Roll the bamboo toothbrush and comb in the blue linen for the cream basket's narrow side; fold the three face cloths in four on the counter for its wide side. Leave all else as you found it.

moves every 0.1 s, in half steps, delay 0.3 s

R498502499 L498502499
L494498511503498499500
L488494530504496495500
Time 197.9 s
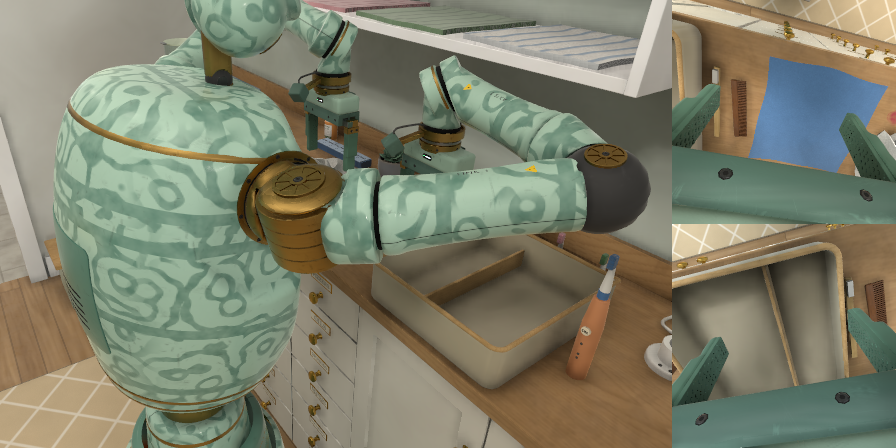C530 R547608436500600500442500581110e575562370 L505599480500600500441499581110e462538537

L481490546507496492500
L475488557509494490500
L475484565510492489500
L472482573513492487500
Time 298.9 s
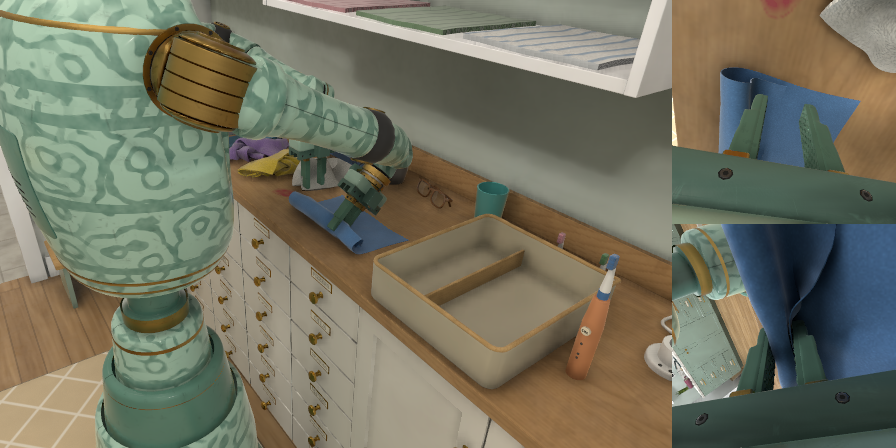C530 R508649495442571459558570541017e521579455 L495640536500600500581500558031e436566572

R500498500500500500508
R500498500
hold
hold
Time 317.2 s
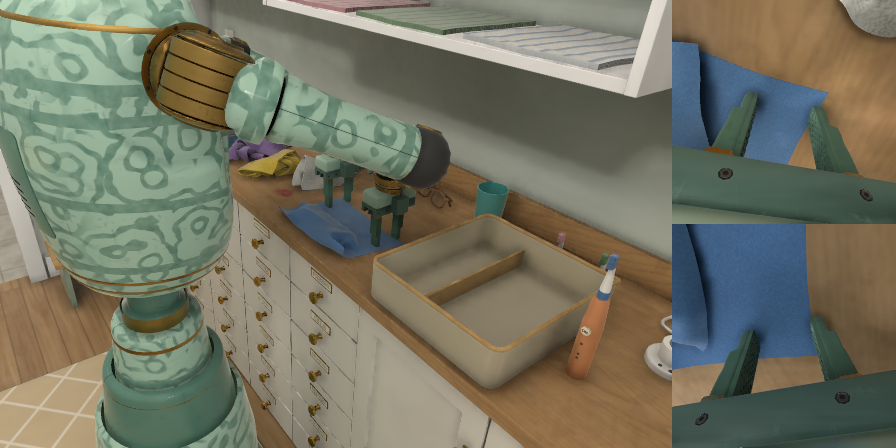C530 R537654493500600500581500558044e538576425 L511653538500600500581500558047e448572561

hold
R500510500
hold
hold
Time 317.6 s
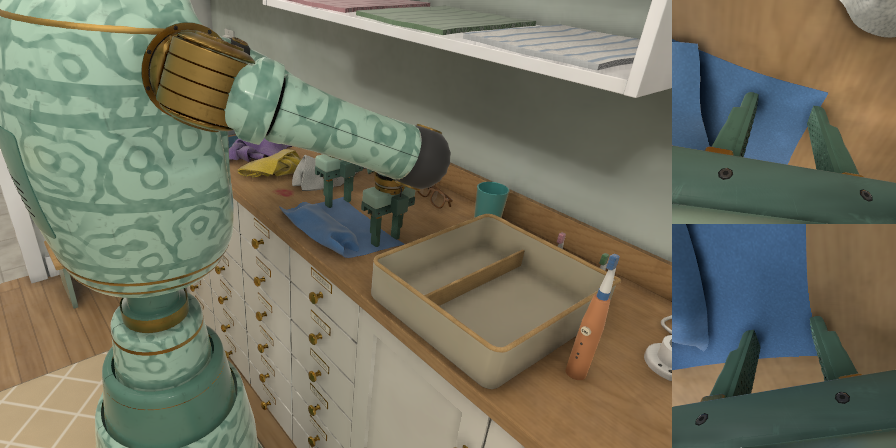C530 R537654493500600500581500558047e538576425 L511653538500600500581500558047e448572561

hold
R500510500500500500493 L500508500500500500493
R500508500
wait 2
R500508500502500501494 L498506499500500500495
hold
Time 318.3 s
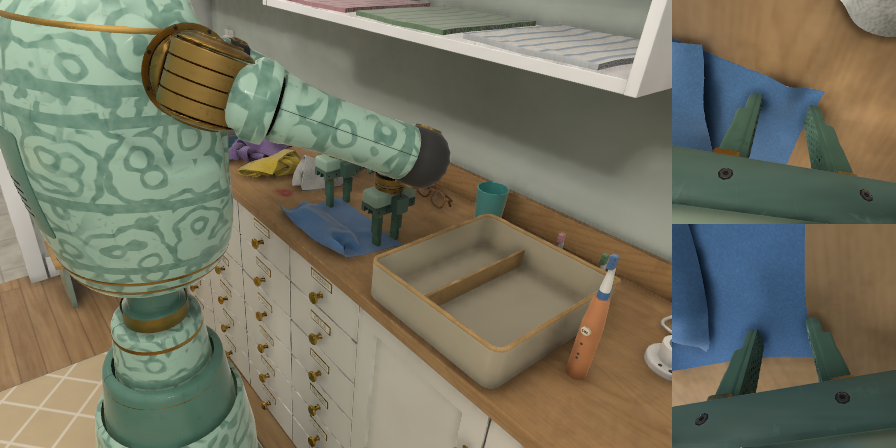C530 R537654493500600500581500558041e538576425 L511653538500600500582500558040e448572560

L500508500
hold
R500508500501500498495 L500508500500500500494
hold
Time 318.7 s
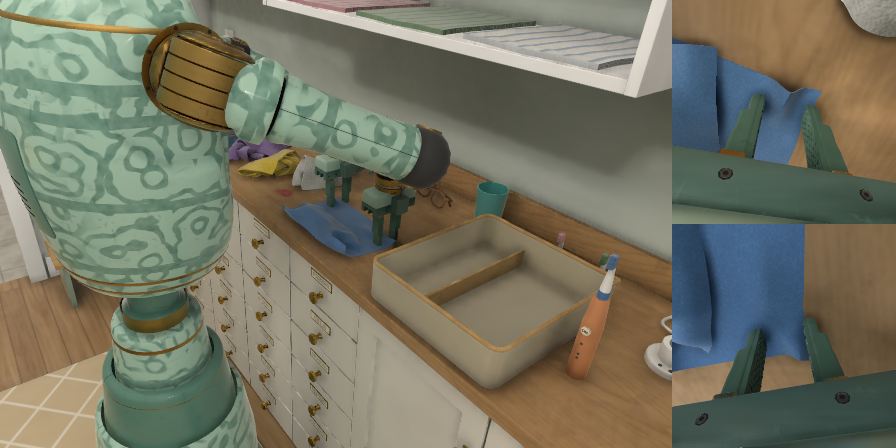C530 R537654493500600500581500558035e538576425 L511653538500600500582500558035e448572561

hold
hold
R502508501500500500494 L500508500500500500495
hold
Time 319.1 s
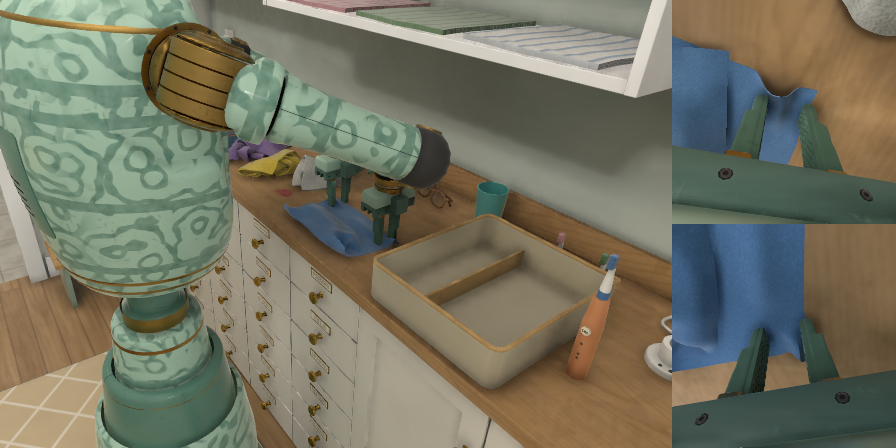C530 R537654493500600500581500558030e538576425 L511653538500600500582500558029e448572560

hold
hold
R503508499500500500495 L499508502500500500494
hold
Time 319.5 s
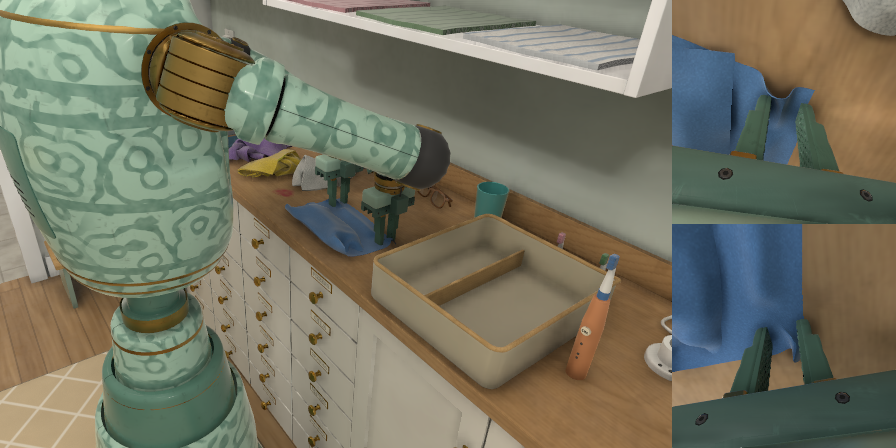C530 R537654494500600500581500558024e538576425 L511653538500600500582500558025e448572560

hold
hold
R501508498500500500494 L499506502500500500495
L499508502
